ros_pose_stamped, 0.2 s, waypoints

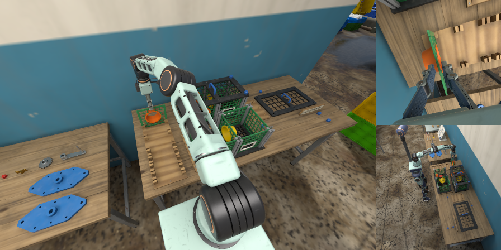R 713 95 192, 0 0 -100, -100 1 0, 20. Base. Head -20 50. Camera -7 109 819, 60 -22 -77, -34 -94 0
pose: {position: {x: 0.7132, y: 0.0948, z: 0.1925}, orientation: {x: 0.703, y: -0.711, z: -0.001, w: 0.001}}
gripper: {position: 0.0200}
base: {forward: 0.0000, left: 0.0000, turn_left: 0.000}
head: {pan: -0.349, tilt: 0.874}

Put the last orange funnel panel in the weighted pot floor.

pose: {position: {x: 0.7132, y: 0.0945, z: 0.1753}, orientation: {x: 0.703, y: -0.712, z: 0.001, w: 0.001}}
base: {forward: 0.0004, left: -0.0002, turn_left: 0.000}
